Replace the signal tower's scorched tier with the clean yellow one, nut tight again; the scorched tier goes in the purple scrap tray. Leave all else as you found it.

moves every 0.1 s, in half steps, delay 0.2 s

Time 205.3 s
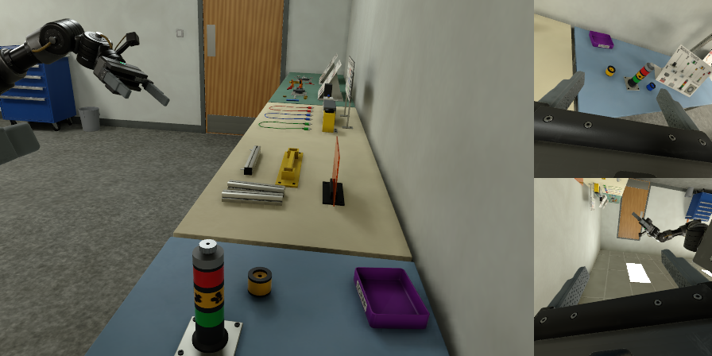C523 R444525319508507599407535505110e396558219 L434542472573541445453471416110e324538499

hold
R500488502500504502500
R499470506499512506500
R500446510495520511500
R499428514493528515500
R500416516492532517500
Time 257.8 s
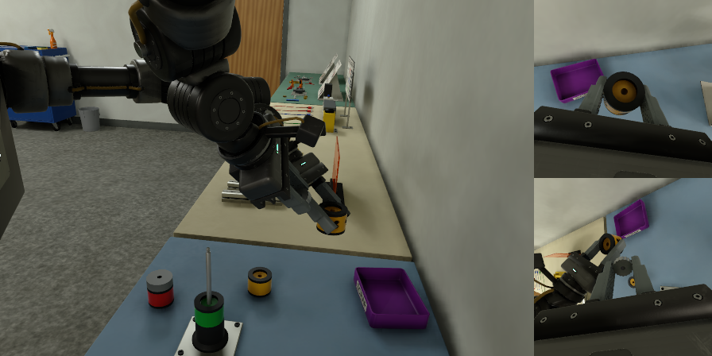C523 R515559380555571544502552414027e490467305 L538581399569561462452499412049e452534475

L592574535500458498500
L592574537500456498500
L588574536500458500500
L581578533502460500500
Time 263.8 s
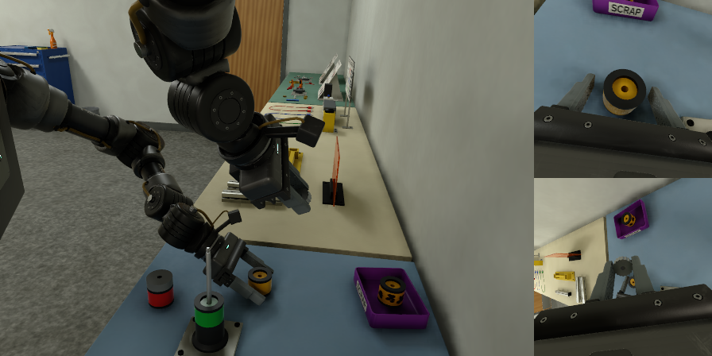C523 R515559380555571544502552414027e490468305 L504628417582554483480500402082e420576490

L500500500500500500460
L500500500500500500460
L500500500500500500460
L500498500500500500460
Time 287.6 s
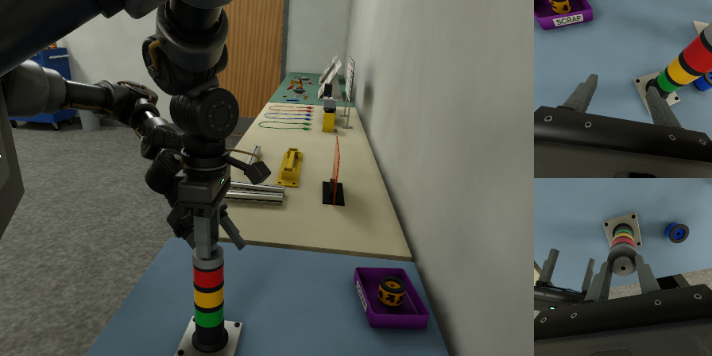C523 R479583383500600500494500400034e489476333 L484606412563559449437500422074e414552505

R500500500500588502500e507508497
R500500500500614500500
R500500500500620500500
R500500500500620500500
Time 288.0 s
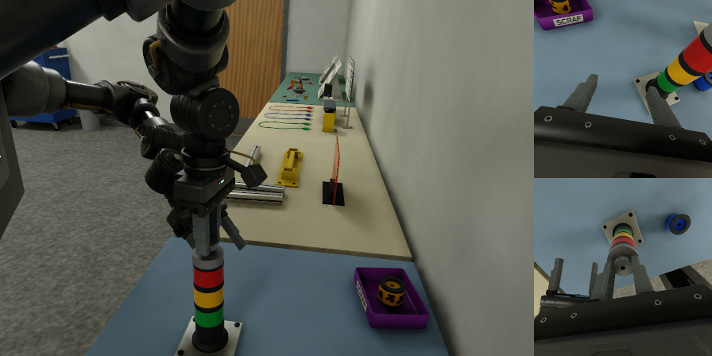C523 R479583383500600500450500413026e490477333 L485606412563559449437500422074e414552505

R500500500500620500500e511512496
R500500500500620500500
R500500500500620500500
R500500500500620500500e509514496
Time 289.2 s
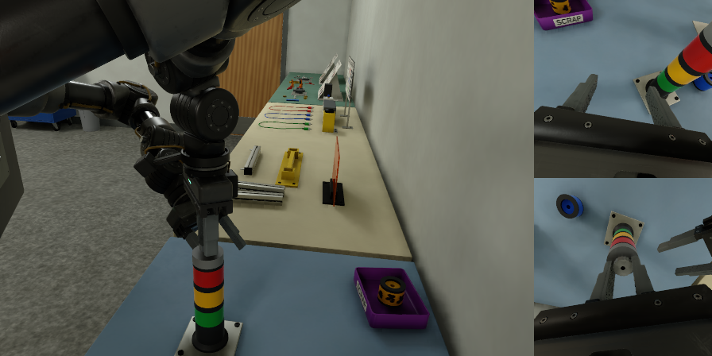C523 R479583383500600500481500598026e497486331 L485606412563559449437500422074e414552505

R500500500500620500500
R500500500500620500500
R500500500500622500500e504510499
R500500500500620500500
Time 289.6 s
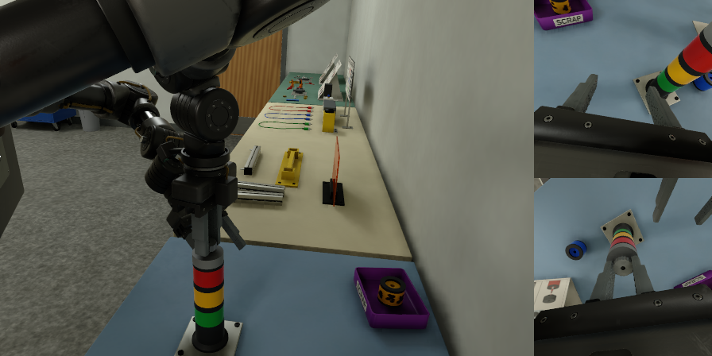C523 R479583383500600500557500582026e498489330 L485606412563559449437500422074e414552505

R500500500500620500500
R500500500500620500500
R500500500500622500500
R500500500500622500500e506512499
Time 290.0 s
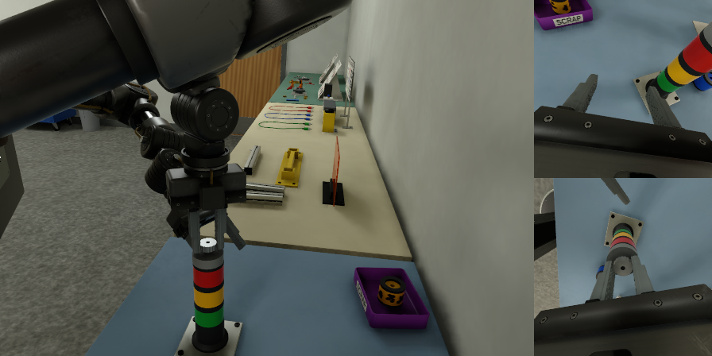C523 R479583383500600500599500516026e500492330 L485606412563559449437500422074e414552505

R500500500500612500500
R500500500500574500500
R500500500500534500500
hold
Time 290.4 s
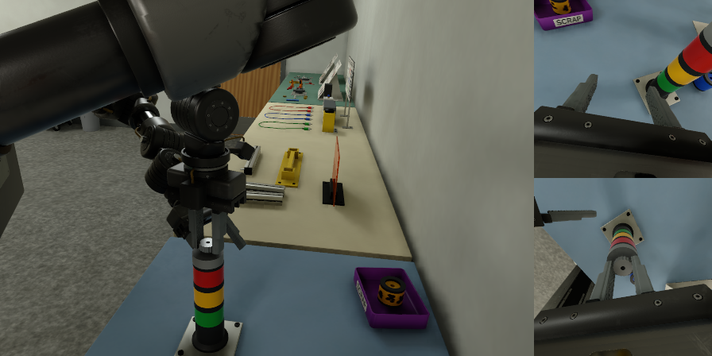C523 R479583383500600500585500447026e501494330 L484606412563559449437500422074e414552505

hold
R500500500500498500510
R500500500500488500500
R500500500500452500500
R500500500500412500500e494486501
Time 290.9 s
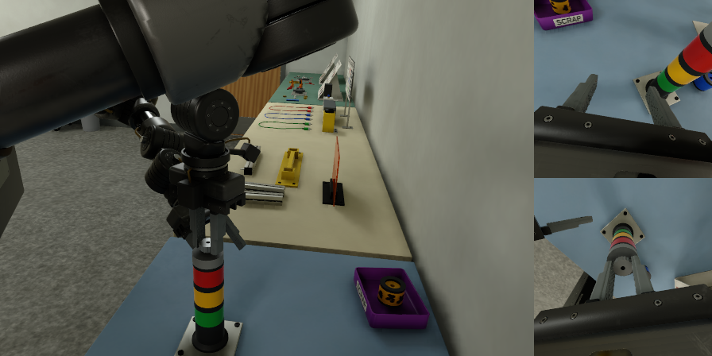C523 R479583383500600500584500445029e501494330 L484606412563559449437500422074e414552505

R498500500500388500500
R498500498500380500500
R498498500500378500500
R500500498500380500500e491482502
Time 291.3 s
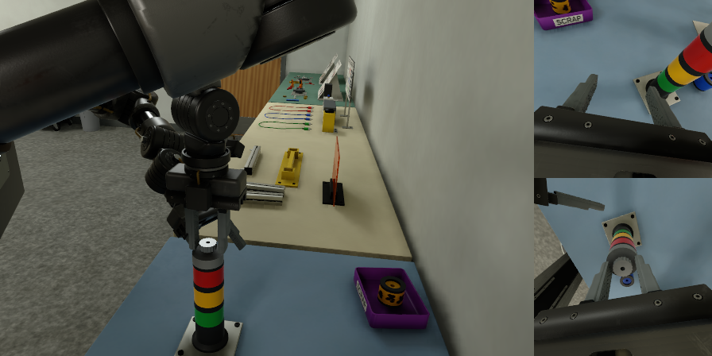C523 R479583383500600500600500500036e500492330 L485606412563559449437500422074e414552505

R500500500500380500500
R500500500500380500500
R500498500500380500500
R502500498500382500500e489482502
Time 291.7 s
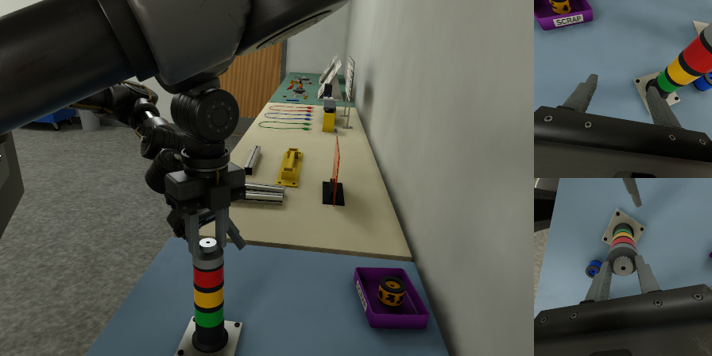C523 R479583383500600500568500573036e498489330 L485606412563559449437500422074e414552505

R502500500500380500500
R500500500500378500500
R498498500500378500500
R500500498500380500500e491484502
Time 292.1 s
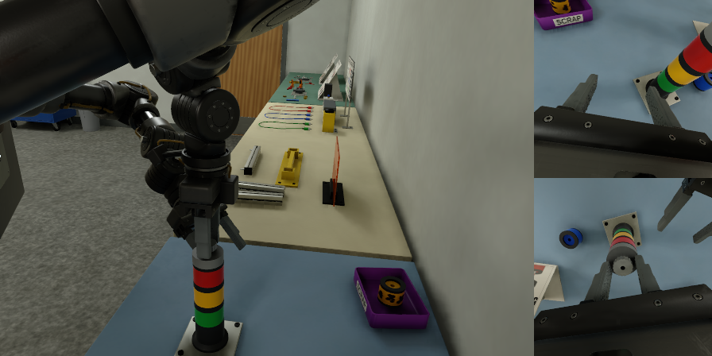C523 R479583383500600500495500600036e496486331 L485606412563559449437500422074e414552505

R500500500500380500500
R500500500502380500500
R498500500502380500500
R500498500500382500500e489482502
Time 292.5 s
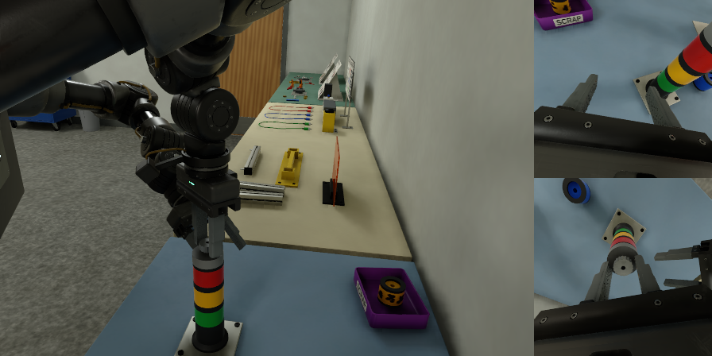C523 R479583383500600500424501565036e495483331 L485606412563559449437500422074e414552505

R500498500500380500500
R500498500500378500500
R500500500500380500500e489486502
R500500500500378500500
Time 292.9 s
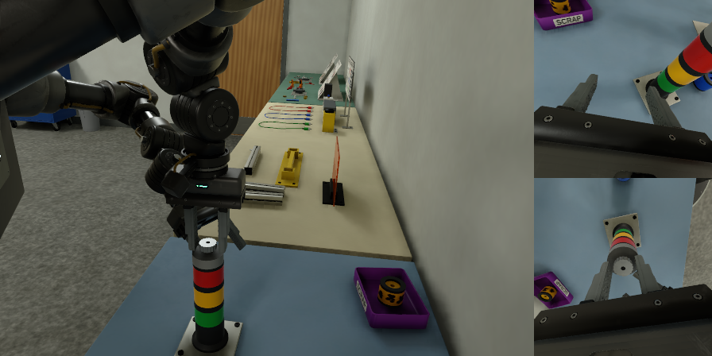C523 R479583383500600500400500490036e493481332 L485606412563559449437500422074e414552505

R500500500500382500500
R500500500500380500500e489484504
R500500500500380500500
R500500500500386500464
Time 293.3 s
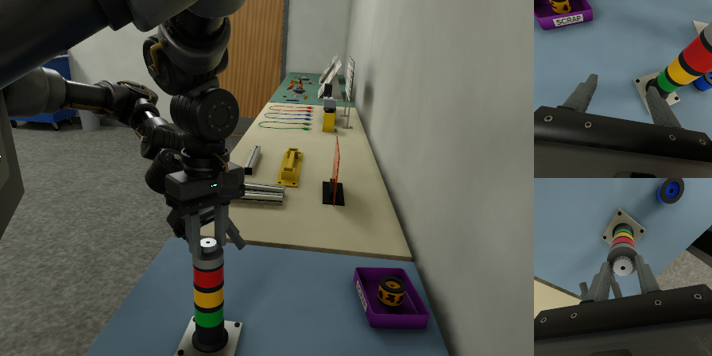C523 R479583383500600500438500421036e491478333 L485606412563559449437500422074e414552505

R500500500500426500500
R500498500500478500500
R500500500500542500500e502500498
R500500500500588500500
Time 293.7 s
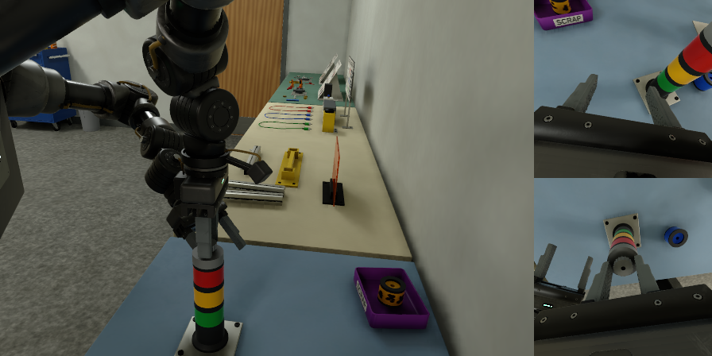C523 R479583383500600500496500400027e489476333 L484606412563559449437500422074e414552505

R500500500500616500500
R500500500502622500500
R500500500502620500500e510512494
R500500500500620500500
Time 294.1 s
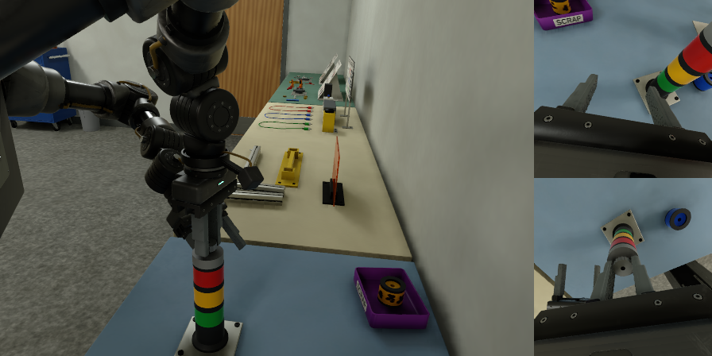C523 R479583383500600500442500418026e491479333 L485606412563559449437500422074e414552505

R500500500500620500500
R500500500500620500500
R500500500500620500500e509512496
R500500500500620500500
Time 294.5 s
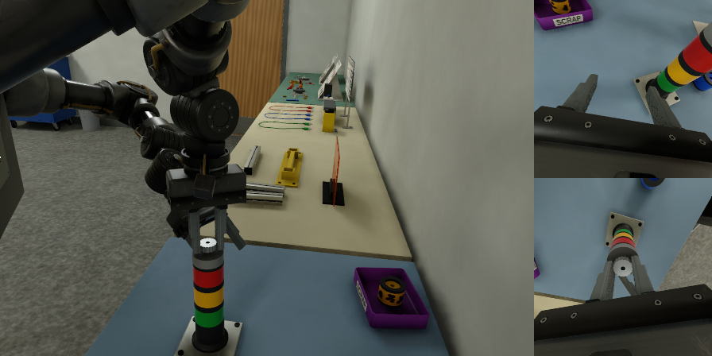C523 R479583383500600500401500485026e494481332 L484606412563559449437500422074e414552505

R500500500500622500500
R500500500500618500500
R500500500500618500500e506510499
R500500500500620500500
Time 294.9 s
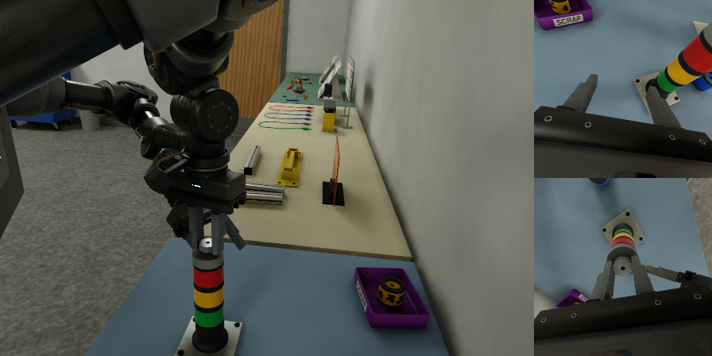C523 R479583383500600500421500562026e496484331 L484606412563559449437500422074e414552505

R500500500500622500500
R500500500500620500500
R500500500500618500500e506512499
R500500500500620500500
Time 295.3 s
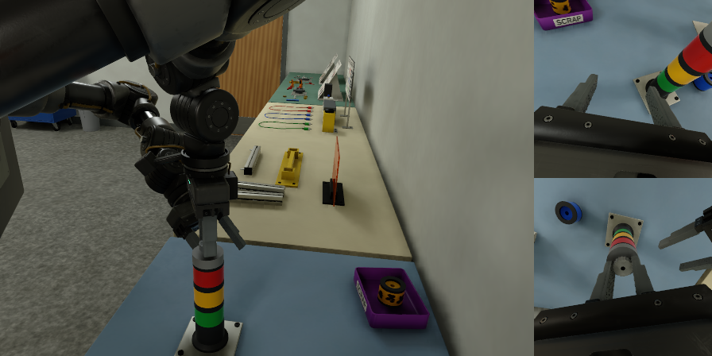C523 R479584383500600500490500599026e497487330 L484606412563559449437500422074e414552505

R500500500500622500500
R500498500500622500500
R500498500500618500500e504510499
R500500500500620500500
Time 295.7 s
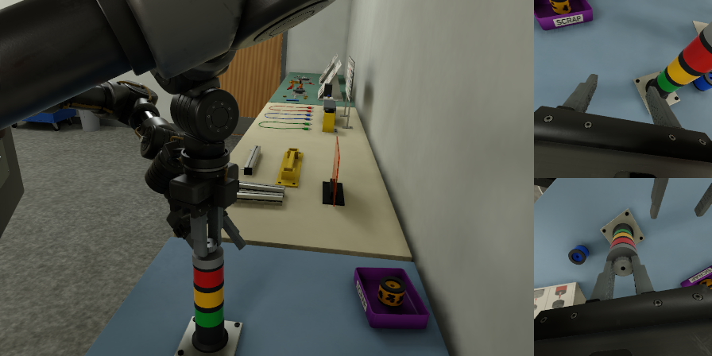C523 R479584383500600500565500576026e499490330 L484606412563559449437500422074e414552505

R500500500500620500500
R500500500500620500500
R500500500500620500500e504510499
R500498500500612500500
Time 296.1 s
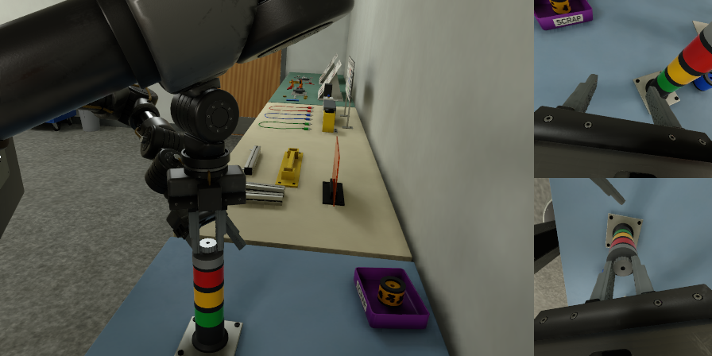C523 R479584383500600500600500506026e500493330 L484606412563559449437500422074e414552505

R500498500500574500500
R500498500500532500500
hold
hold
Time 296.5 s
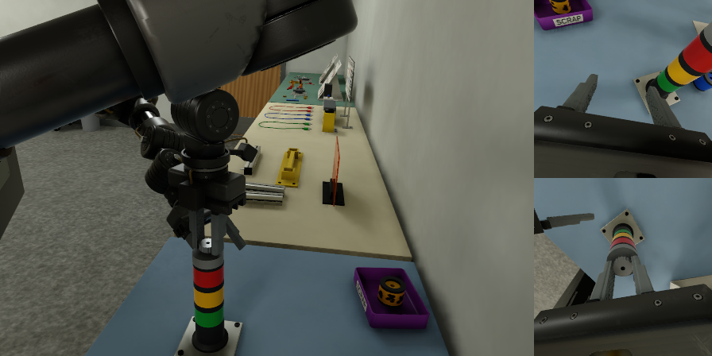C523 R479584383500600500584500446026e501494330 L485606412563559449437500422074e414552505

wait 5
R500496500500498500510
R500496500500490500500
R500496500500452500500
R498500498500412500500
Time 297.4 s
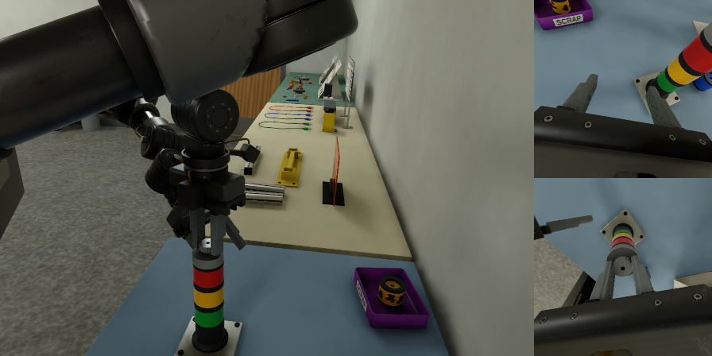C523 R479583383500600500585500447036e500494330 L485606412563559449437500422074e414552505

R498500498500386500500e494484501
R500500498500382500500
R500500500500380500500
R500502500500380500500e491486504
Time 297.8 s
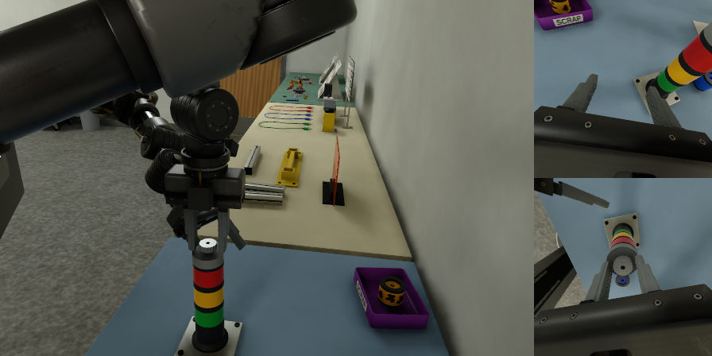C523 R479583383500600500599500511036e500492330 L485606412563559449437500422074e414552505

R500500500500378500500
R500498500500380500500
R500498500500380500500
R500500500500380500500e491484504
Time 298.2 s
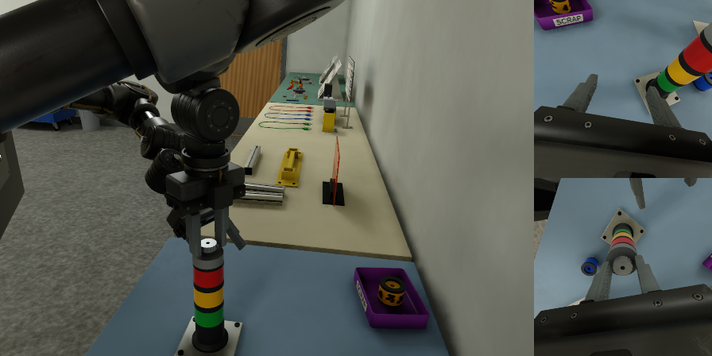C523 R479583383500600500560500580036e498489330 L485606412563559449437500422074e414552505

R500500500500380500500
R500500500500380500500
R498500500500382500500
R500500498500380500500e489482502
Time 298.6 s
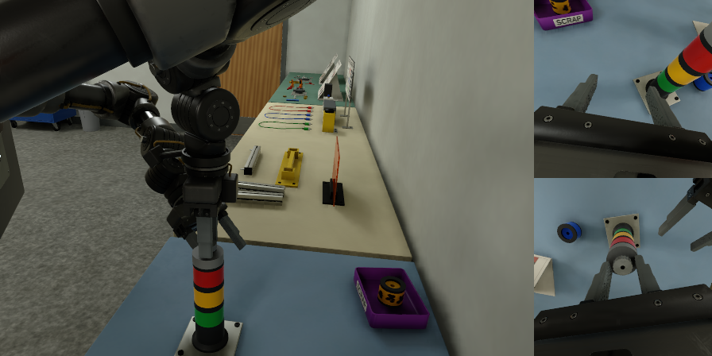C523 R479583383500600500484500599036e497486331 L485606412563559449437500422074e414552505

R500500498500380500500
R500498500502380500500
R498498500502380500500
R500498500500380500500e489482504
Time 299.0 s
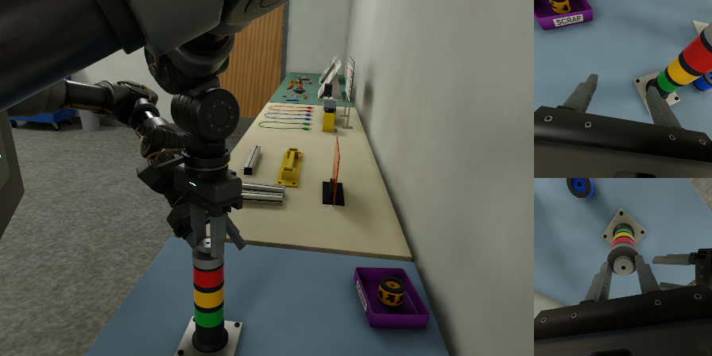C523 R479583383500600500418500557036e495484331 L484606412563559449437500422074e414552505

R500500500500378500500
R500500500500382500500
R500500500502380500500e489484502
R502500500500380500500
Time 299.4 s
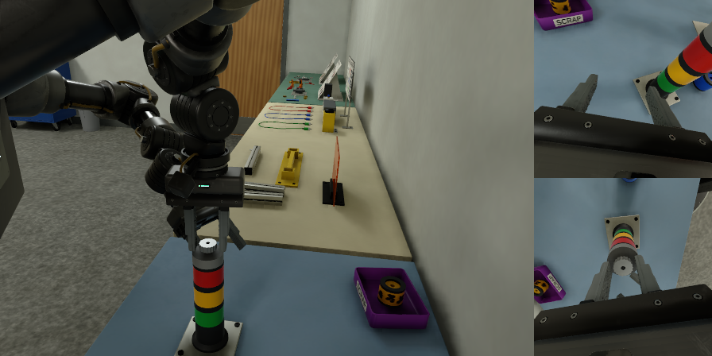C523 R479583383500600500402500480036e493481332 L484606412563559449437500422074e414552505

R500500500500380500500
R498500500500380500500
R500498500500380500500
R500500500500390500464e487484503
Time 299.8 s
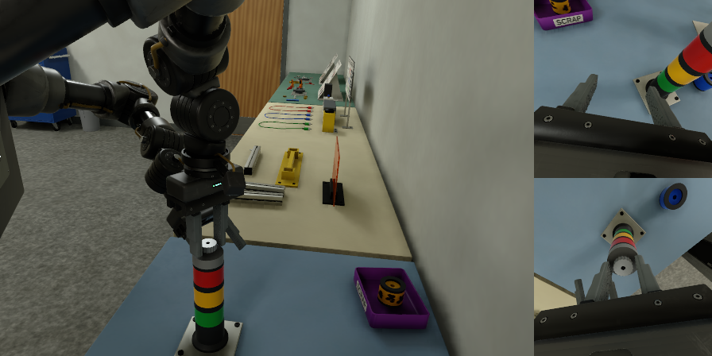C523 R479583383500600500447500415036e491478333 L485606412563559449437500422074e414552505

R500500500500428500500
R500500500500478500500
R500498500500542500500
R500498500500588500500
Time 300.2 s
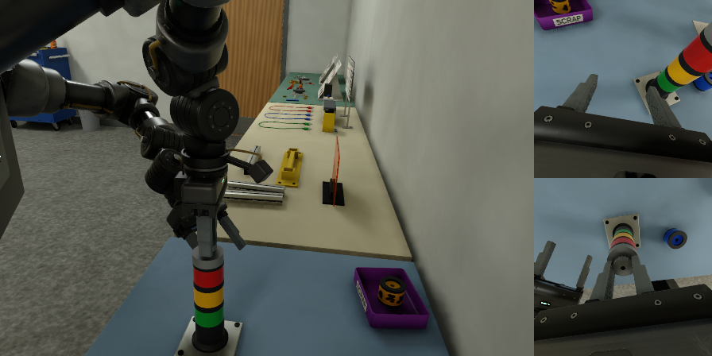C523 R479583383500600500496500400027e489476333 L484606412563559449437500422074e414552505

R500498500500614500500
R500498500500622500500e512512494
R500498500500620500500
R500498500500620500500
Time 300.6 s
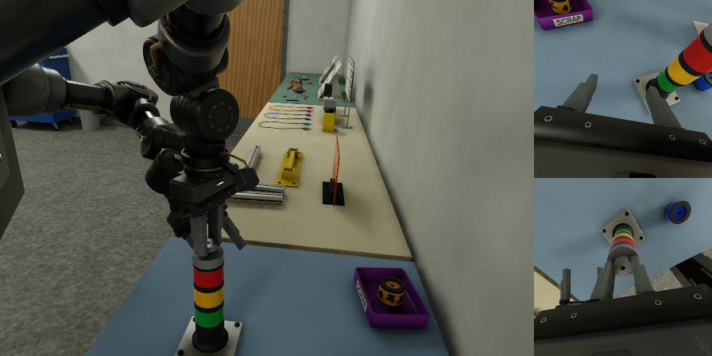C523 R479583383500600500434500425026e491479332 L485606412563559449437500422074e414552505

R500498500500620500500e509512496
R500498500500622500500
R500498500500620500500
R500498500500620500500e509512496
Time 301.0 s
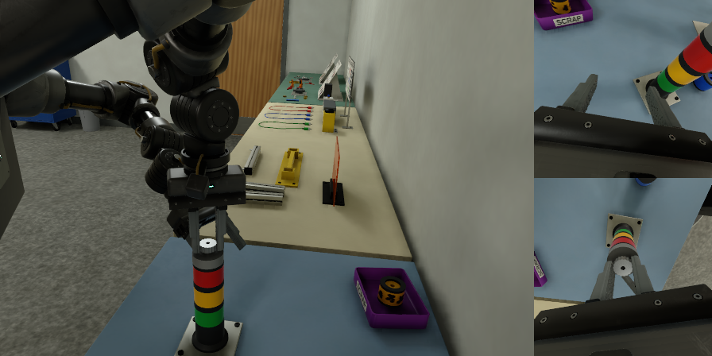C523 R479583383500600500400500496026e493481332 L485606412563559449437500422074e414552505

R500498500500620500500
R500498500500620500500
R500498500500620500500e507512497
R500498500500622500500
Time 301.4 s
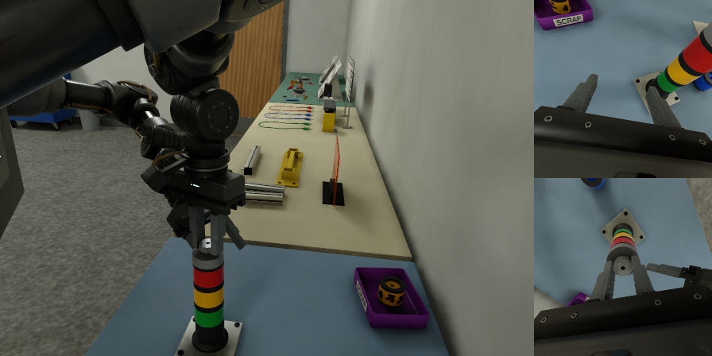C523 R479583383500600500427500569026e495484331 L485606412563559449437500422074e414552505

R500498500500622500500
R500498500500620500500
R500498500500618500500e506510499
R500498500500620500500
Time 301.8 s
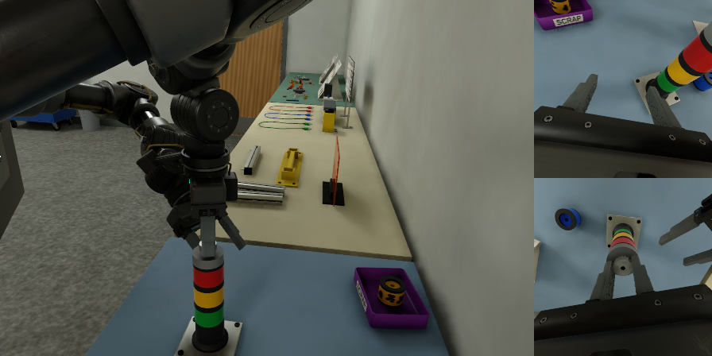C523 R479584383500600500500500600026e497487330 L485606412563559449437500422074e414552505

R500498500500620500500
R500498500500622500500
R500498500500620500500e504510499
R500498500500620500500
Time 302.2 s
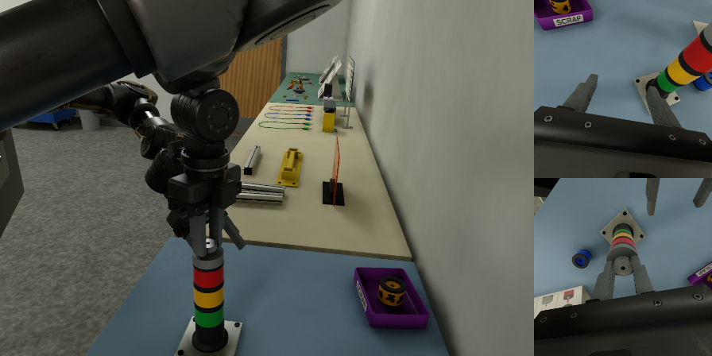C523 R479584383500600500572500569026e499490330 L485606412563559449437500422074e414552505

R500498500500620500500
R500498500500620500500
R500498500500620500500e504510499
R500498500500610500500
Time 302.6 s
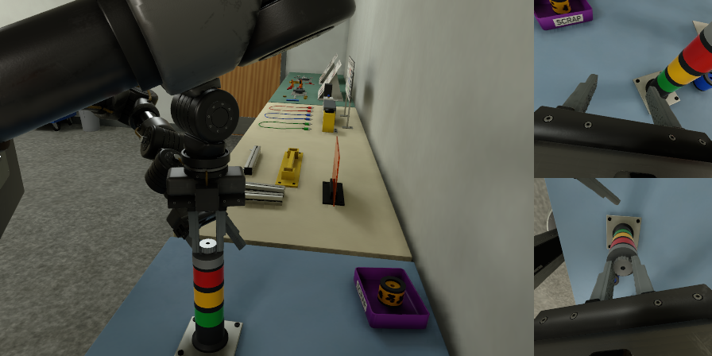C523 R479584383500600500600500495026e500493330 L485606412563559449437500422074e414552505

R500498500500574500500
R500498500500534500500
hold
hold
